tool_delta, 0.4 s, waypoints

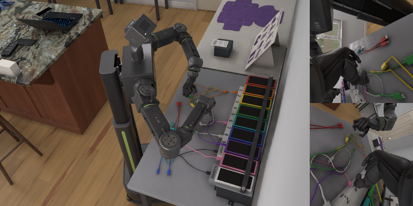R 165 1229 1114, 34 94 2, -4 0 100, 16, tips 14 19 91, 14 59 91, 5 37 62, -8 34 55, -18 33 50. L 77 1281 1292, 29 83 -48, 85 0 52, 16, tips 14 -19 91, 14 -59 92, 5 -37 62, -8 -34 55, -18 -33 50. Base. Camera 1370, -8 71 70, 99 11 0

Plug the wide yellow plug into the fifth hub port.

R500500500500500500501t500499500i500500500m500500499r500500500l500500500 L527501541500500500499t500500500i500500500r500500500l500500500
